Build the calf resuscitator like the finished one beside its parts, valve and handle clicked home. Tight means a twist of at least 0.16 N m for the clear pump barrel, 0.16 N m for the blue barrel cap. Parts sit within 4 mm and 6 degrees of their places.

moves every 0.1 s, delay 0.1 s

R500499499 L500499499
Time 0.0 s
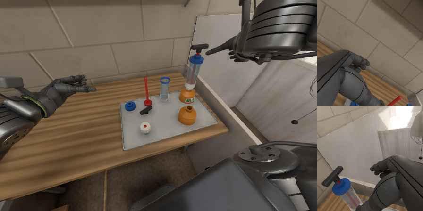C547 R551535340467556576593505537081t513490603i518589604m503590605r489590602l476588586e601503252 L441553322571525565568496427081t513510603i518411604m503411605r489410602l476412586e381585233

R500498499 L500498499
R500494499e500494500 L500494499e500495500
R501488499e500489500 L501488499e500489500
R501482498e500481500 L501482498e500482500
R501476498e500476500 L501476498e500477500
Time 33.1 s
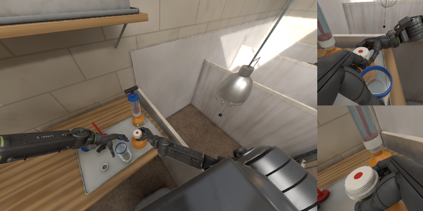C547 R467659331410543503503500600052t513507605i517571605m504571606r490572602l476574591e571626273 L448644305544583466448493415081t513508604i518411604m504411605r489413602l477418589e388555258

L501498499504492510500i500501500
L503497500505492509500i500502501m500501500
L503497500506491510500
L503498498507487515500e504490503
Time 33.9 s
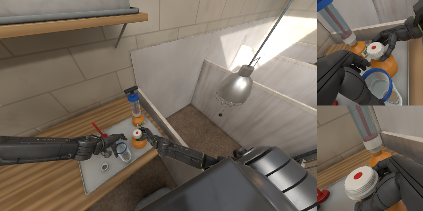C547 R467659331410543503503500600052t513507605i517571605m504571606r490572602l476574591e570626273 L449644306519598491478495403081t513508604i518414605m504413605r489413602l477416588e389548259

L502497498507486517500e501529502
L501498499505492511500
hold
L500499499501498502500
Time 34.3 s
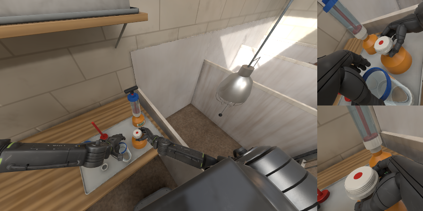C547 R467659331410543503503500600052t513507605i517571605m504571606r490572602l476574591e571626273 L449643305501600500493500400081t513508604i518414605m504413605r489413602l477416588e389556259

hold
hold
L501500499
Rt500505500i500494500m500495500r500495500l500493500 Lt500494501i500507501m500505500r500506500l500505502
hold
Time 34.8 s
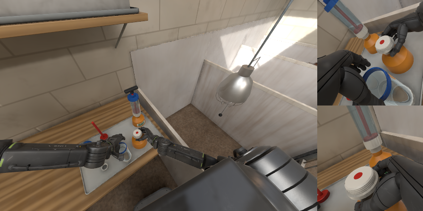C547 R467659331410543503503500600050t513508605i517570605m504570606r490571602l477572591e571626273 L449643305500600500495500400079t513507604i518416605m504415605r489414602l477418589e389557259

Ri500495500m500495500r500495500l500494500 Lt500495500i500505500m500505500r500506500l499505502
Rt500499500i500495500m500495500r500495500l500494500 Lt500497500i500503500m500505500r500506500l499505501
Rt500499500i500495500m500495500r500495500l500494500 Lt499497500i500503500m500505500r500506500l499505500
Ri500496500m500494500r500495500l500497500 Lt499496500i500504500m500505500r500506500
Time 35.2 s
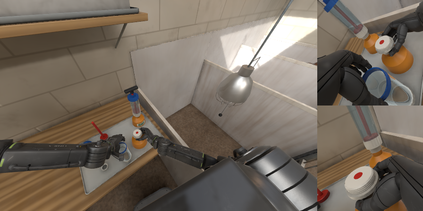C547 R467659331410543503503500600041t513510605i517563605m504564606r490565602l477564591e571626273 L449643305500600500495500400067t513501605i518422606m504421605r489422602l477428592e389557259

Ri500496500m499494500r500495500l500500501 Lm500505500r500506500
Ri500496500m499494500r500499500l500501500 Lt500497500i500503500m500505500r500506500l500504500
Ri500496500m500494500 Lt500497500i500504500m500505500r500505500l500506500
Rt500505500i500499500m500498499r500499500 Lt500497500m500505500r500505500
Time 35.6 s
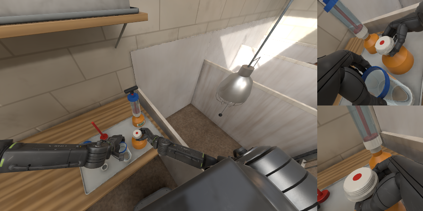C547 R467659331410543503503500600038t513508605i517559605m503557606r490562602l477564592e571626273 L449643305500600500495500400058t512498605i518426606m504427605r489430602l477432592e389557259

Rt501520497i500493498m500496498r500497499l500499500 Lt500497500i500504500m500505500r500505500l500505500
Rt502533493i500487496m500493497r500496499l500498500 Lt500501500i500504500m500505500r500505500l500505500
Rt502529493r500496499 Lt500496500i500501500m500501500r500501500l500496500
Rt502531493i499486496m501492497r500495499l500498500 Lt501480499i500507499m500503499
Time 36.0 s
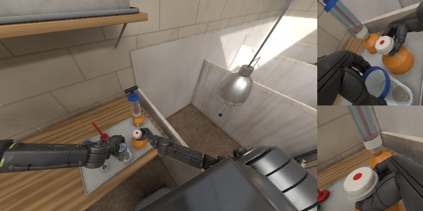C547 R467659331410543503503500600035t513510604i518558605m503557605r490562602l477562591e571626273 L449643305500600500495500400055t512498605i518430606m504431606r489435602l477437592e389557259

Rt502534491i499484495m501490497l500498500 Lt502466494i500514498m500506498
Rt502535489i499483494m501490496l500498500 Lt503463492i499518497m500510497
Rl500498500 L500494499t503464491i499522496m500514497l500501500
Rr500494499 L501485499500499500500i499524496m500516497r500503500l500503500e495497494
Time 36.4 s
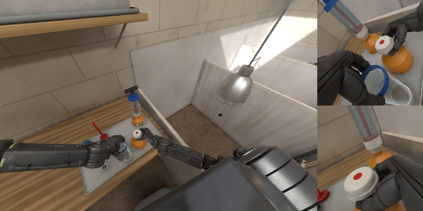C547 R467659331410543503503500600034t513511604i517558605m504557605r490562602l477561591e571626273 L449643305500600500495500400051t512492605i517428605m503429605r489434602l477432592e389557259

L501470500500494500500e493493493
L502455503500485500500e498483497
L504442505500476500500e507469507
L505434506500470500500e517453514
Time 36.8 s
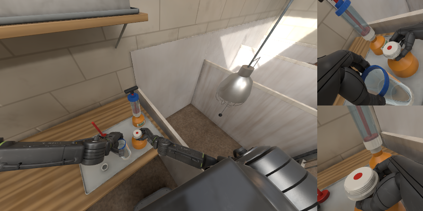C547 R467659331410543503503500600034t513511604i517558605m504557605r490562602l477561591e571626273 L450631306500600500509500400051t513493605i517428605m503430605r489437602l477435592e389552258

L508431508500466500500e530437520
L511431512500462501500e544426523
L518440521500460501500e561427527
L527456535500459501500e578439532
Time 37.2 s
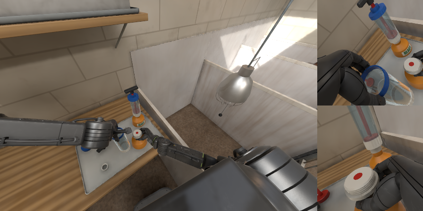C547 R467659331410543503503500600034t513511604i517558605m504557605r490562602l477561591e571626273 L452611310501600500543500410051t513493605i517428605m503430605r489437602l477435592e396537263

L534478544500460501500e588458535
L536498547500463501500e583487537
R500501499 L531511540501469500500e563513534
R500502499 L522518528501476500500e543523526
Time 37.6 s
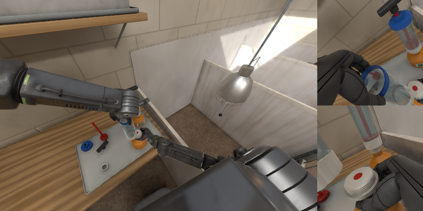C547 R466659331410543503503500600034t513511604i517558605m504557605r490562602l477561591e570626273 L462604324500600499578500437051t513493605i517428605m503430605r489437602l477435592e421521274

L512517515501484500500e527520517
L505511506
Lt501465491
hold
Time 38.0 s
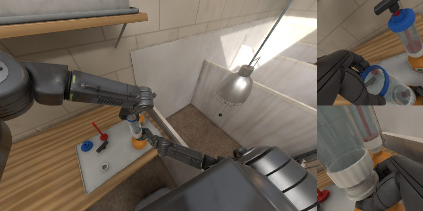C547 R466659331410543503503499600034t513511604i517558605m504557605r490561602l477561591e570626273 L467609329500600499588500452051t513493605i517428605m503430605r489437602l477435592e433527281

hold
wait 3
L499499499
L498499500
hold
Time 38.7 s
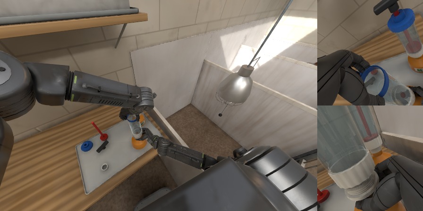C547 R466659331410543503503499600034t513511604i517558605m504557605r490561602l477561591e570626273 L466610330500600500588500452051t511493604i517429605m503430605r489437602l477435592e433527281

hold
L500500499
hold
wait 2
L499501498t503464491m501515497
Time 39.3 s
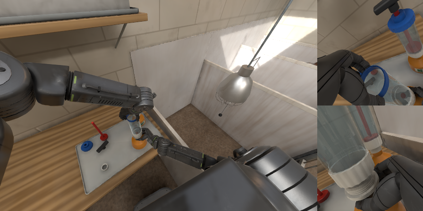C547 R466659331410543503503499600034t513511604i517558605m504557605r490561602l477561591e570626273 L466610330500600500588500452051t511493604i517429605m503430605r489437602l477435592e433528281

L498503498501500500500
L498505497
L499506498
L499506498
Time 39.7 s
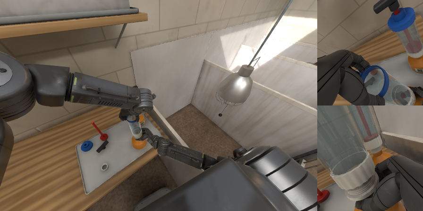C547 R466659331410543503503499600034t513511604i517558605m504557605r490561602l477561591e570626273 L466611329500600501588500452051t511493604i517429605m503430605r489437602l477435592e433528282

L500506498
Rt501535490l498498500 L500506499
L500506499
L500506499
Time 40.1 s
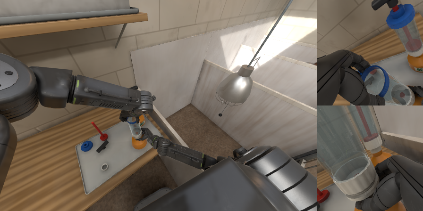C547 R466659331410543503503499600034t513510604i517558605m504557605r490561602l477561591e570626273 L466613329500600501588501452051t511493604i518429605m503430605r489437602l477435592e433530282

R500499499500500500500 L500499499
L500498499500500500500
L500499499
R500500499
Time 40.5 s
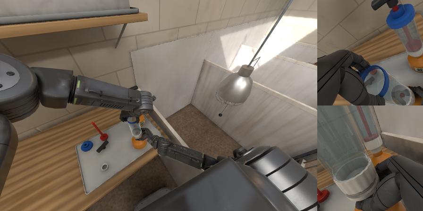C547 R466659331410544503503499600034t513510604i517558605m504557605r490561602l477561591e570626273 L466613329499600501588501452051t511493604i518429605m503430605r489437602l477435592e433530282

Lt504464492
hold
L500500498500501500500
L499500499500506500500e493504500
L499500499500513500500e484506498
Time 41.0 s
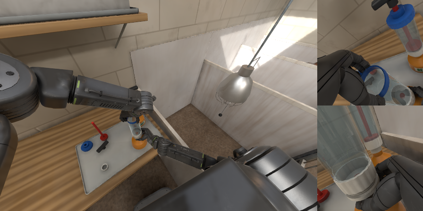C547 R466659331410544503503499600034t513510604i517558605m504557605r490561602l477561591e570626273 L466613329499600501588501452051t512493605i518429605m503430605r489437602l477435592e433529282

L499501499500524500500
L499501499500535500500e475496491
L499501499500548499500
L499501499500559499500e446511481
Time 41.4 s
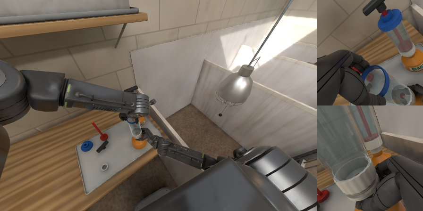C547 R466659331410544503503499600034t513511604i517558605m504557605r490561602l477561591e570626273 L466613330499600501570501429051t513493605i517429605m503431605r489437602l477435592e425529280

L499501499500565499500e433528476
Rt501535490i501484495m500491497l499497500 L498501499501567500500
L497502500501568500500
L498502499500566499500
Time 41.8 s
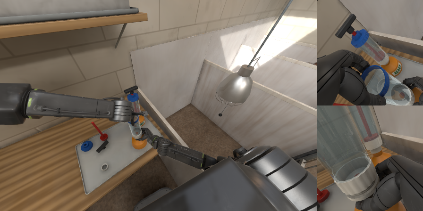C547 R467659331410544503503499600034t513510604i518558605m504557605r490561602l477561591e571626273 L466613330500600500505500400051t513493605i517429605m503431605r489437602l477435592e406535272

L500502499500559499500t501464491i500522497m501514497e491485488
L500501501501549499500e500487495
L500501502501543499500e492510497
L500501503501543499500e479549497
